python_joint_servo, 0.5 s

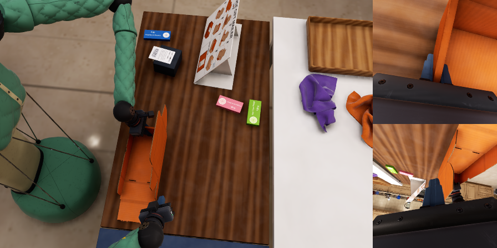R joints 63 59 -72 102 -68 58 -84, 762 -244 210, 4 71 -71, -91 -27 -32, 0. L joints 66 42 -100 119 -145 75 -92, 646 95 26, 42 -1 -91, -2 -100 0, 9. Torso joints 739. Base. Camera 876 -509 1480, -4 42 -91, 99 11 0
right.servo_j([1.092, 1.036, -1.255, 1.787, -1.193, 1.012, -1.468])
right.gripper.move(0.000)
left.servo_j([1.147, 0.726, -1.743, 2.085, -2.535, 1.309, -1.606])
left.gripper.move(0.009)
torso.move(0.739)
base.move(0.000, 0.000, 0.000)

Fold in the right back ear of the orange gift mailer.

right.servo_j([0.953, 0.975, -1.269, 1.672, -1.228, 0.917, -1.841])
left.servo_j([1.135, 0.724, -1.748, 2.082, -2.572, 1.303, -1.588])
left.gripper.move(0.000)
